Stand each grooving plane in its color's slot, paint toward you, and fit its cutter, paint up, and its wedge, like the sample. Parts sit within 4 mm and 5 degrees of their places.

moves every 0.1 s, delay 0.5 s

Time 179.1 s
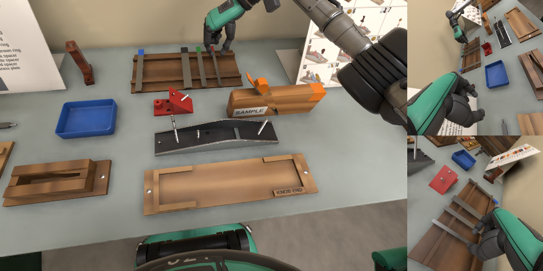C561 R511588368500600500401500487008t515530625i516563625m506544574r490540566l478539560e570544301 L387554307500600500412501452016t515475625i515432625m507457574r490459566l479461560e373530220

R501523499
R501519500
R500511500
R499504500
hold
Rt500503500i500499501
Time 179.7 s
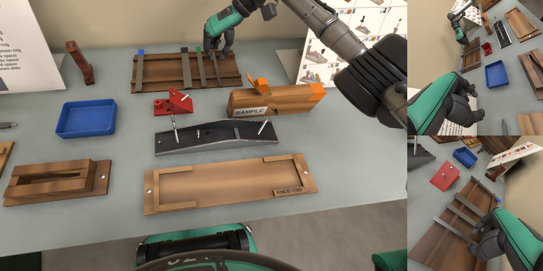C561 R511593368500600500401500487008t515530625i516563625m506544574r490540566l478539560e570546300 L387554307500600500412501452016t515475625i515432625m507457574r490459566l479461560e373530220

Rt500506500i500497501
Ri500495500
Rt500505500i500493500
Rt500505500i501493500
Rt500503500
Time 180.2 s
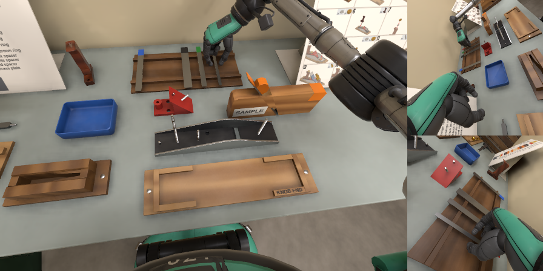C561 R511597368500600500401500487008t515530625i516563625m506544574r490540566l478539560e569548300 L387554307500600500412501452016t515475625i515432625m507457574r490459566l479461560e373530220

Rt501504498i501494497m500500499r500500499l501500499
Rt501505498m500500497r500500498l501500498
Ri501496498r500500497l501500497
Rm500500497r500500497
Rm500500497r500501498l500501498
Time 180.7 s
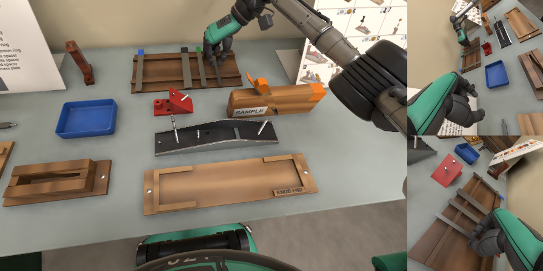C561 R511597368500600500401500487000t515537625i516557627m506544574r490540566l478539560e569548300 L387554307500600500412501452016t515475625i515432625m507457574r490459566l479461560e373530220

hold
hold
Rr500501499l500500499
hold
R499499499
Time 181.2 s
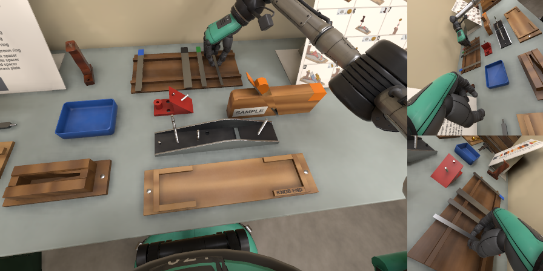C561 R511597368500600500401500487000t515537625i516557626m507544570r490540563l479539556e569548300 L387554307500600500412501452016t515475625i515432625m507457574r490459566l479461560e373530220

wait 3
R500490500
R501478499501500501500e509491501
R506464497504499502500e521488498
R513456493508498502500
R518449491510497503500
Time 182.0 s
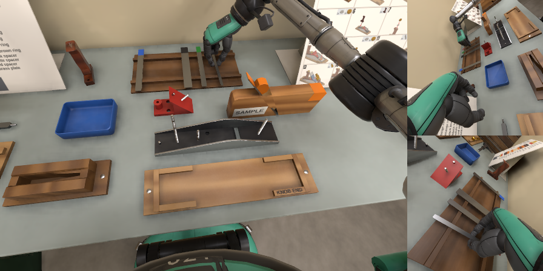C561 R511597368500600500401500487000t515537625i516557626m507544569r490541561l478540555e569548300 L387554307500600500412501452016t515475625i515432625m507457574r490459566l479461560e373530220

R520447490511497503500
R523448490512496503500
R527451489512496503500
R535459490513495504500
R544467490513495504500e538493476
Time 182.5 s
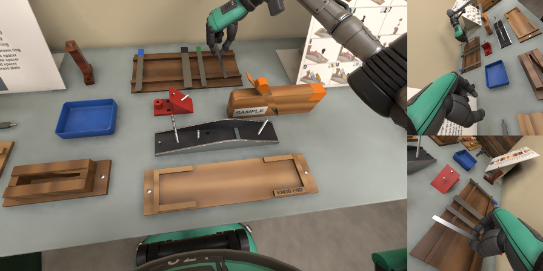C561 R513584367498600506401499485000t515537625i516557626m507544569r490541561l478540555e577544299 L387554307501600500412501452016t515475625i515432625m507457574r490459566l479461560e374530220

R552479491513496504500
R556488492512496503500
R557495492511496503500
R557496493511496503500
R558496493511496503500
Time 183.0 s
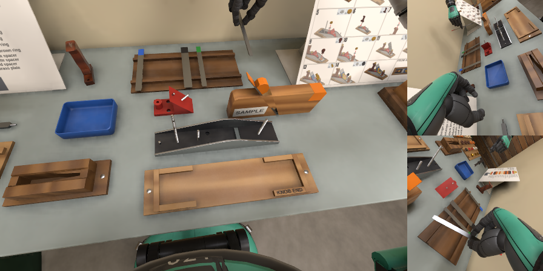C561 R526559363492596527402498479000t515537625i516557626m507544569r490541561l478540555e594540292 L387554307501600500412501452016t515475625i515432625m507457574r490459566l479461560e374530220

R558496493512496503500
R558496493512496503500e522488467
R558497493511496503500
R557497494511496503500
R554497494511496503500
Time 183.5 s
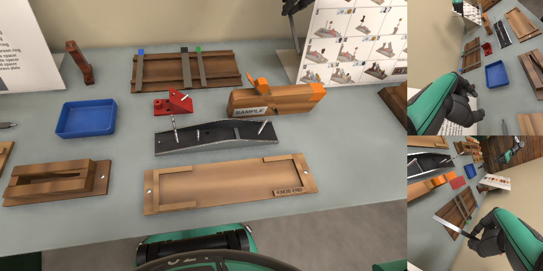C561 R553552360483587547404497471000t515537625i516557626m507544569r490541561l478540555e612538276 L387554307501600500412501452016t515475625i515432625m507457574r490459566l479461560e373530220

R545497495509497502500
R532497496507498501500
R516499498
R506499499
hold
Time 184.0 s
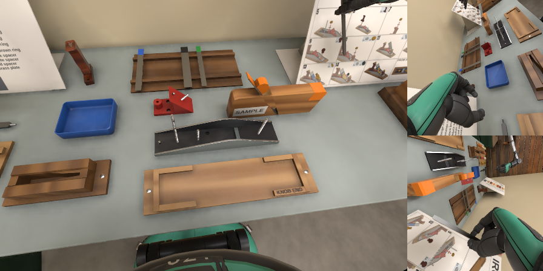C561 R582550358475574562407498464000t515537625i516557626m507544569r490541561l478540555e623533260 L387554307501600500412501452016t515475625i515432625m507457574r490459566l479461560e373530220

hold
hold
B499499495
Rt502505499i500496499m500500499 B496494482
B492486464
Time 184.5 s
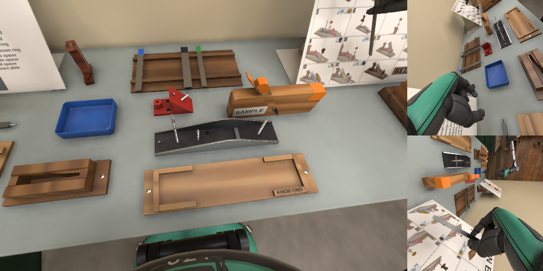C561 R596548357471566569408500461000t515537625i516557626m507544569r490541561l478540555e625531255 L387554307500600500412501452016t515475625i515432625m507457574r490459566l479461560e373530220

B488480448
B485477438
B485477436
B487479442
B490484455
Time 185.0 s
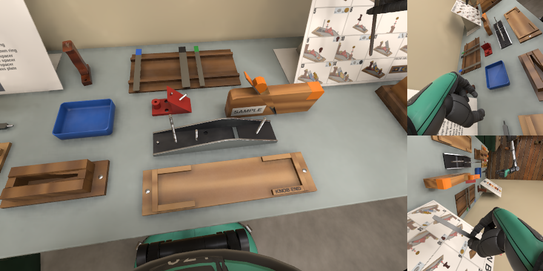C561 R597548356471567569408500461000t516537625i516557626m507544569r490541561l478540555e626531255 L387555307501600500412501452016t515475625i515432625m507457574r490459566l479461560e374530220

Rt500504498 B494490474
hold
hold
hold
hold
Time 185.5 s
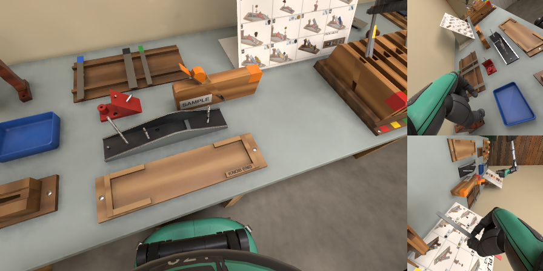C561 R596549357471566569408500461000t517537625i516557626m507544568r490541561l478540555e624531255 L387554307500600500412500452016t515475625i515432625m507457574r490459566l479461560e373530220

hold
R500500510t499504499
R498500521
R495503534
R495507538
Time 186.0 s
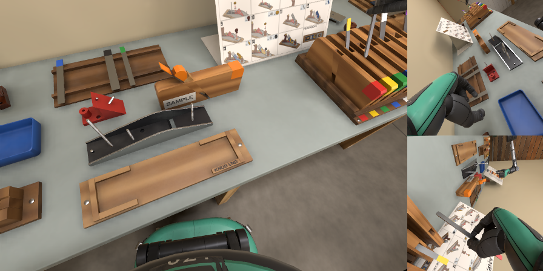C561 R596548356471567569408500461000t517537624i516557626m507544568r490541561l478540555e625531255 L387554307501600500412501452016t515475625i515432625m507457574r490459566l479461560e374530220

R495514528
R498517512
R500513502
R501504499
hold
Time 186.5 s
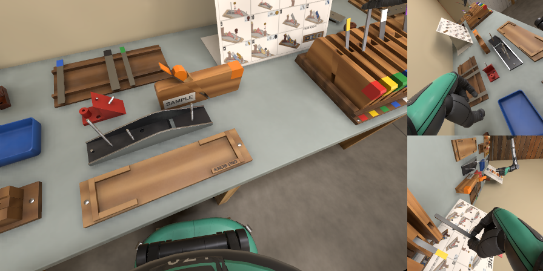C561 R596549364471567569408500461000t515537624i516557626m507544568r490541561l478540555e620536265 L387554307500600500412501452016t515475625i515432625m507457574r490459566l479461560e373530220

hold
R500500500
hold
hold
R501500499
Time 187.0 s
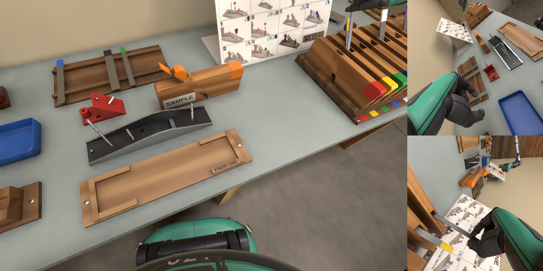C561 R594555371471567569408500461000t515537624i516557626m507544568r490541561l478540555e615539272 L387554307500600500412500452016t515475625i515432625m507457574r490459566l479461560e373530220

hold
hold
hold
R498503502
R497507504
